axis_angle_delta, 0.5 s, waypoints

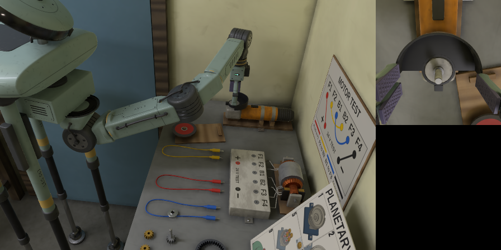R 648 431 973, 1 0 -100, 19 -98 0, 96. Base. Camera 814 -666 1633, -26 76 -60, 95 32 1

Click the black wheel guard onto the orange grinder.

position: 0.0 0.0 0.2; rotation: -0.51 0.86 -0.02 0.5; gripper: 12.0
